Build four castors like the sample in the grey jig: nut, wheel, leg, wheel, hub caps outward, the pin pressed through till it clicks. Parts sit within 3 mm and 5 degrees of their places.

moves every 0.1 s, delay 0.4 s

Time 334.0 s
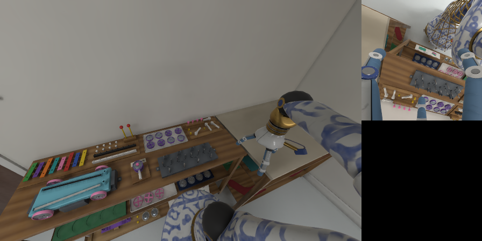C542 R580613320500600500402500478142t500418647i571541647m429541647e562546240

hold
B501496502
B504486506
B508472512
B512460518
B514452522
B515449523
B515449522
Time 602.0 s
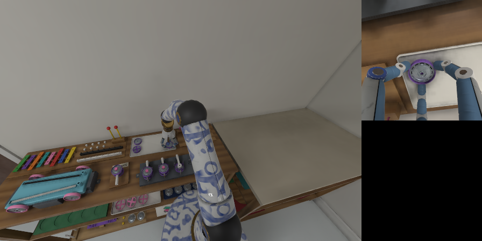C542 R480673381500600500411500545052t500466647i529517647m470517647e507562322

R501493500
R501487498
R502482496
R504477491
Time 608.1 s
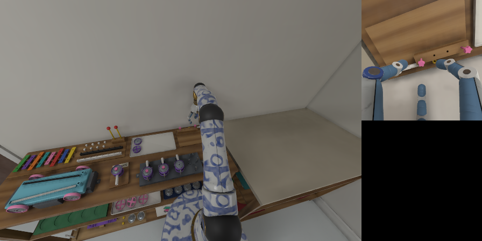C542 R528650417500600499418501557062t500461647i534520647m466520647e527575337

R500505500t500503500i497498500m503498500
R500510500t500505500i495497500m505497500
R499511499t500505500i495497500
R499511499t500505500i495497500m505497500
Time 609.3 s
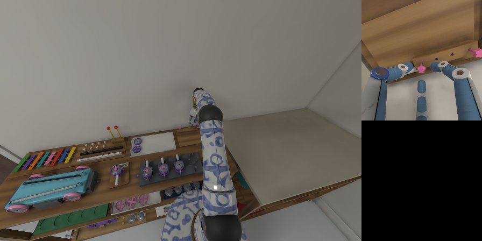C542 R528658417500600500418500557039t500472647i524514647m476514647e527577338

R500502500t500505500i494497500m505497500
R500501500t500505500i494497500m505497500
Rt500505500i494497499m505497500
Rt500505500i494496499m505497500
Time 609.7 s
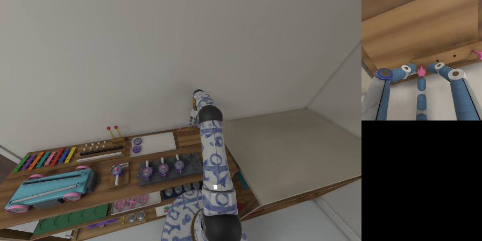C542 R528661417500600500418500557025t500479647i518510647m482510647e527578338

R500500500t500503499i495497498m504498498
Rt500507496i490494494m510494494
Rt500512493i484490489m516491489
Rt500513493i483490489m517490489
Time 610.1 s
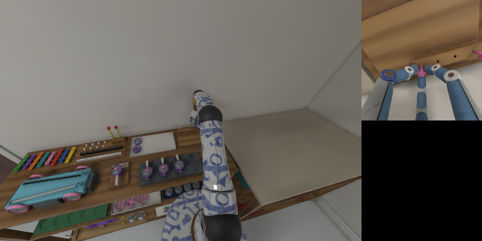C542 R528661417500600500418500557014t500484647i512508647m487508648e527578338

Ri485491490m516491490
hold
hold
hold
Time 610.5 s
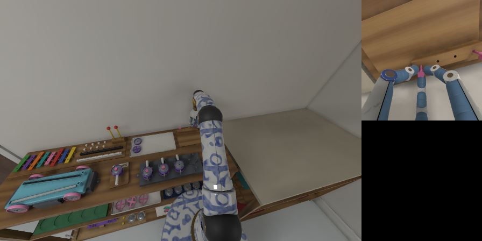C542 R528661417500600500418500557011t500485646i511506646m488507646e527578338

R500497500
R500493500
R500487499
R500481498
R497476492
R494474482
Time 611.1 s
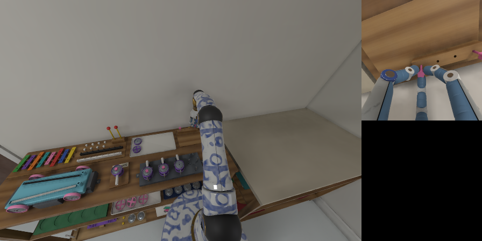C542 R528661417500600500418500557011t500485646i511506646m488507646e527578338

R489475469
R485479459
R482484453
R482488451
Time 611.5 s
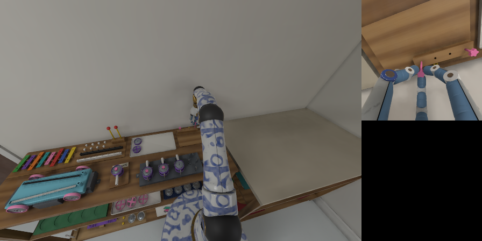C542 R528655416500600500418500557011t500485646i511506646m488507646e527574336

R482491451
R482493450
R482495450
R482496451
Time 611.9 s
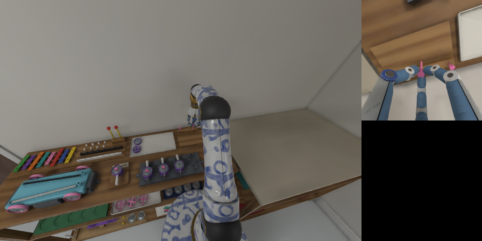C542 R521644399500600501418499557011t500485646i511506646m488507646e525557321

R482497451
R482499449
R482500450499500499500
R482502452
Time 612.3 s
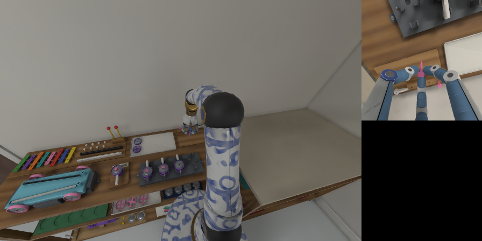C542 R513641377500600501418499557011t500485646i511506646m488507646e523545303

R484503456i486491492m516490490
R487504462
R490506474
R494507484
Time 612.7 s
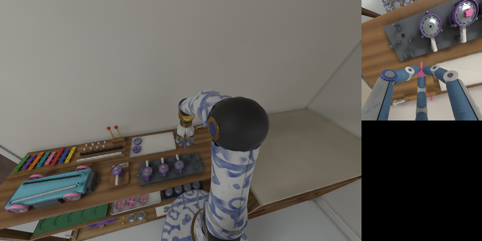C542 R505640354500600501418499557011t500485646i511506646m488507646e524538285

R497505492
hold
hold
hold
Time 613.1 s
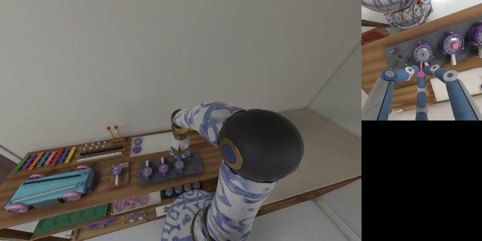C542 R499642339500600501418499557011t500485646i511506647m488507646e525536275

R500501500
R499503500
R499505500
R499505500
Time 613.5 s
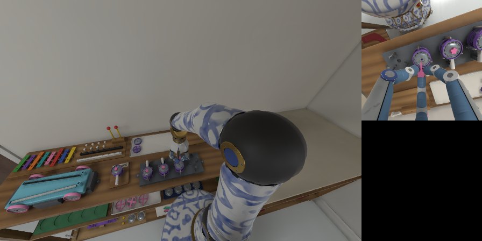C542 R498644336500600500418500557011t500485646i511506647m488507646e525536274

R500505500
R500505500
R500505500
R500505500
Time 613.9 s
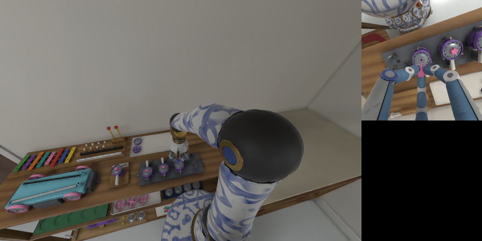C542 R498645336500600500418500557011t500485646i511506647m488507646e525536275

R500505500
R500506500
R500506500
R500505501
